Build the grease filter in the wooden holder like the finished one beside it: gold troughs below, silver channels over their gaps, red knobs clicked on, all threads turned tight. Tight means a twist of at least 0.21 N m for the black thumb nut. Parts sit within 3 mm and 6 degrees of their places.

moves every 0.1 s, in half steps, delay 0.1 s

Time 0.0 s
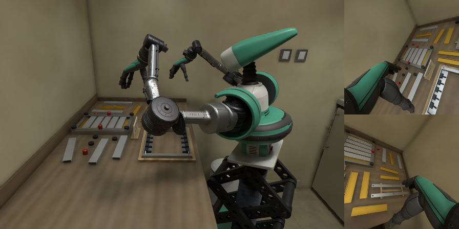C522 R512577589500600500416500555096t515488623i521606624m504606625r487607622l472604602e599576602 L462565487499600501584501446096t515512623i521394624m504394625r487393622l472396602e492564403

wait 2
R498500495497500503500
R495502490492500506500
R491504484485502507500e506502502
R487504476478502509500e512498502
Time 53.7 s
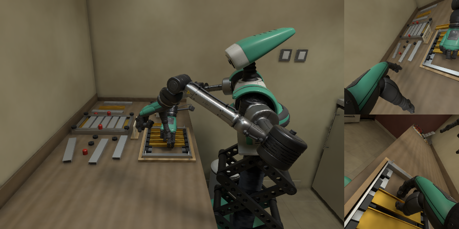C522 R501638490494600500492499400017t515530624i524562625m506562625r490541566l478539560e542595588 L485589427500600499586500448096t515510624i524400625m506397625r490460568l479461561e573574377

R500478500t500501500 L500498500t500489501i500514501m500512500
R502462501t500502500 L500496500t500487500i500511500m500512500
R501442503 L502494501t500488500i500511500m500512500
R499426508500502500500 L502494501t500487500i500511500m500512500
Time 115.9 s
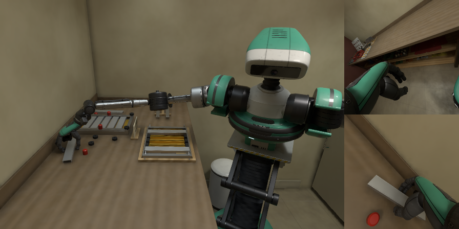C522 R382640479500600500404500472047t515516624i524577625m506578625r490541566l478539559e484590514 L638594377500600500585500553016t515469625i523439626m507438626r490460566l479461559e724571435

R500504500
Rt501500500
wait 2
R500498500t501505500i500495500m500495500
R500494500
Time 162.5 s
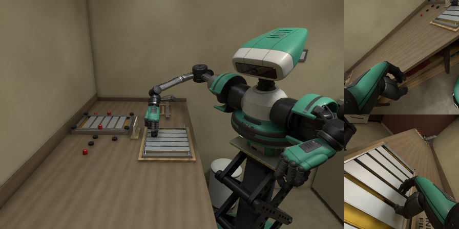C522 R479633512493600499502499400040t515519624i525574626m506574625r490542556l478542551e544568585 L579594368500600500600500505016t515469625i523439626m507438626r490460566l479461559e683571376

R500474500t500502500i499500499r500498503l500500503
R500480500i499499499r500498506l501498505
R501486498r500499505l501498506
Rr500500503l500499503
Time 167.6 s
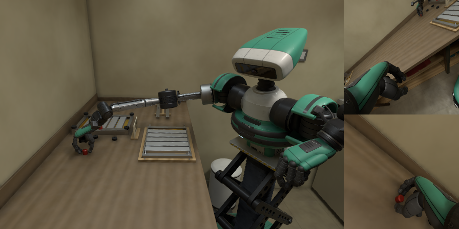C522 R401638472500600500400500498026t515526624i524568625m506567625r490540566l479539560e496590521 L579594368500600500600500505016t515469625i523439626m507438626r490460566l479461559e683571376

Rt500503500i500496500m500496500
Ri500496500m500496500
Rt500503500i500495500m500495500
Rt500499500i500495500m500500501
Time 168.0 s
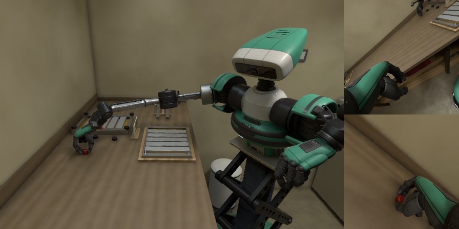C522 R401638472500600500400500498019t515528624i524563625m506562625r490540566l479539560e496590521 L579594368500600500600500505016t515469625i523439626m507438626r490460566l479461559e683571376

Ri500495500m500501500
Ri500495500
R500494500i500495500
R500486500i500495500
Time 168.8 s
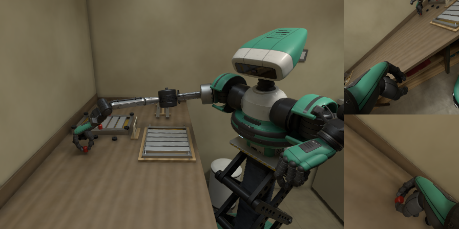C522 R402632472500600500400500498015t515529624i524557625m507561624r490540565l479539559e496587524 L579594368500600500600500505016t515469625i523439626m507438626r490460566l479461559e683571376

R533454564t501509498i499495498m499496499r500500497l501501497e513484585
R545466585t501510497i499494498m499495498e525490606
R554478601t501512497i499494498m499494498r500500497l500500498e537496614
R558482609t501514496i499493498m500494498r500500497l500500498e549490616
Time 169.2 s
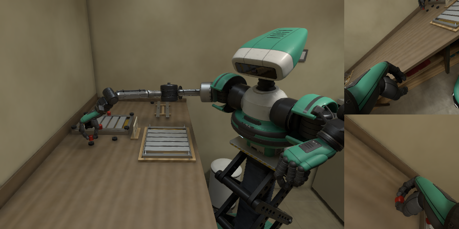C522 R409623486500600500400500498014t515530624i524557625m506561624r490540561l479540556e501585544 L579594368500600500600500505016t515469625i523439626m507438626r490460566l479461559e683571376

R559482611t501515496i498492498m500493498l500500498e557480611
R559484611m500493497r500500497l500501498
R560484609t501516496i498491497m500491497l500501498
R559490611r499501498l500501498
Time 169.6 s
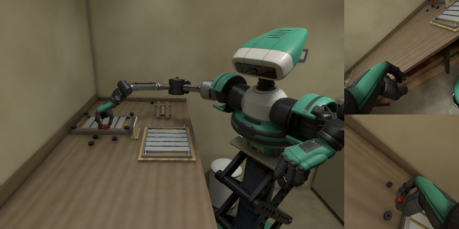C522 R421620509499600500400499498013t515530624i523556625m506561625r491540558l479540553e514580565 L579594368500600500600500505016t515469625i523439626m507438626r490460566l479461559e683571376

R559494611
R559496611
R559498611i498492497r500501499l500501499
R559500611e595460550
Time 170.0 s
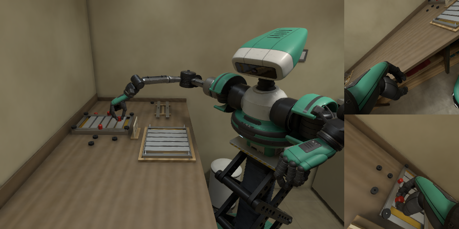C522 R435619534500600500400500498013t515530624i524555625m506561625r490541557l478541551e532572580 L579594368500600500600500505016t515469625i523439626m507438626r490460566l479461559e683571376

R559500611t501514496i498493498m499493497r500502499e596468541
R557500611t501511497i499495498m500494497e593470532
R557500611500500500500e590470522
R559502611e583480516
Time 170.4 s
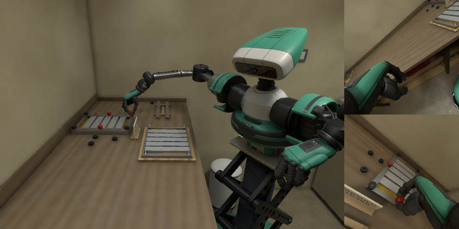C522 R446619554500600499400500498013t515530624i524556625m506561625r490543556l478542551e551565587 L579594368500600500600500505016t515469625i523439626m507438626r490460566l479461559e683571376

R557500611
R557502611
R559508611
R557510611
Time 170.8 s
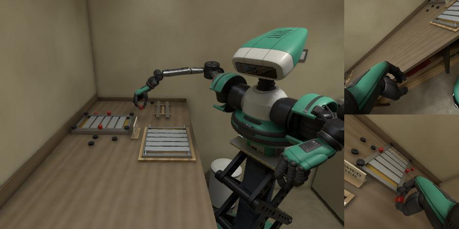C522 R458619577500600499400500498013t515530624i524556625m507561625r490543556l478542551e567563589 L579594368500600500600500505016t515469625i523438626m507438626r490460566l479461559e683571376

R557510611
R557512611
R556512608
R552514600
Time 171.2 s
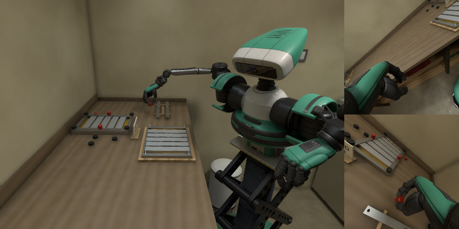C522 R470622600500600499400500498013t515530624i524556625m507561625r490543556l478542551e577567589 L579594368500600500600500505016t515469625i523439626m507438626r490460566l479461559e683571376

R543518583503498499500t501512496
R532522562t501511497
R519520536
R507514515
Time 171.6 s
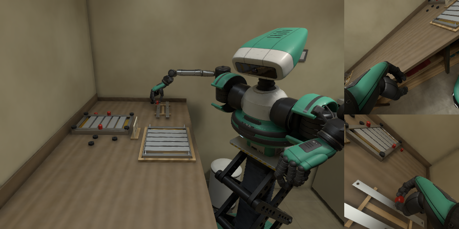C522 R479626616500600500400500497013t515530624i524556625m507561625r490543556l478542551e580571589 L579594368500600500600500505016t515469625i523439626m507438626r490460566l479461559e683571376

R501508504
hold
R500500500
hold
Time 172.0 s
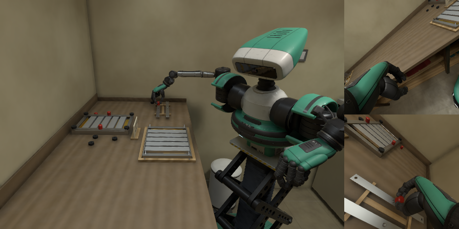C522 R479628617500600500400500497014t515530624i524556625m507561625r490543556l478542551e580571589 L579594368500600500600500505016t515469625i523439626m507438626r490460566l479461559e683571376

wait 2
R501502498
R502504494
R503510492
R503514492
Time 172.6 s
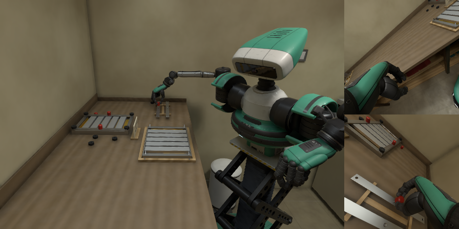C522 R479629616500600500400500497014t515530624i524556625m507561625r490543556l478542551e581571588 L579594368500600500600500505016t515469625i523439626m507438626r490460566l479461559e683571376

R502516494
R501514498
R500510500
R500506500
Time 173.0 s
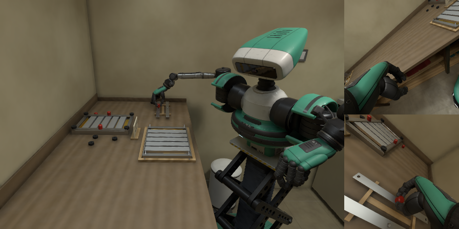C522 R479631615500600500400500497013t515529624i524556625m507560625r490543556l478542551e581572588 L579594368500600500600500505016t515469625i523439626m507438626r490460566l479461559e683571376

R500506500t502514496
Rt502516495i498494498m499493497
R499506502t502517495i498493498m499492497
hold
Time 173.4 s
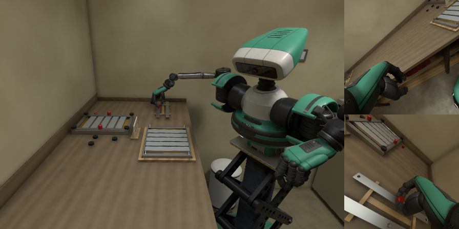C522 R479631615500600500400500497013t516530624i524556625m506560624r490543556l478542551e581572589 L579594367500600500600500505016t515469625i523439626m507438626r490460566l479461559e683571376

hold
R497506503
R496504505
R498504506
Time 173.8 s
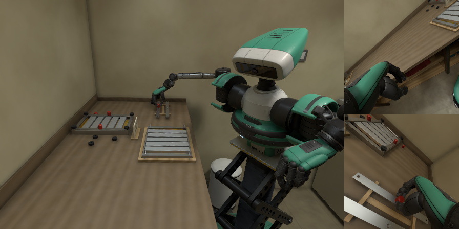C522 R479632616500600500400500497013t516530624i524556626m506560625r490543556l478542551e580572589 L579594367500600500600500505016t515469625i523438626m507438626r490460566l479461559e683571376

R501500504t500514496i499494498m500494498
R504498501t500511497i499495498m500495498
hold
R504500499t500511497
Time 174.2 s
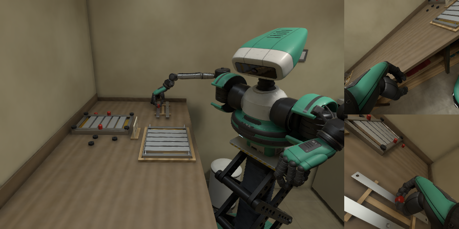C522 R479632616500600500400500497013t516530624i524556626m506561625r490543556l478542551e580573589 L579594368500600500600500505016t515469625i523439626m507438626r490460566l479461559e683571376

R503500497
hold
R499498496
R499498496
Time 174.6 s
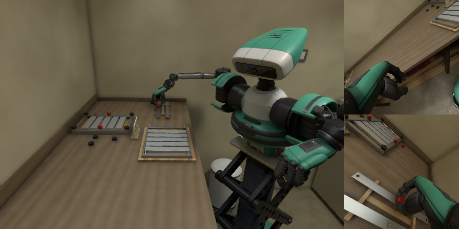C522 R480632616500600500400500497013t516530624i524556625m506561625r490543556l478542551e581572589 L579594368500600500600500505016t515469625i523439626m507438626r490460566l479461559e683571376

R498500495
R497500497
R494500498
R495498502
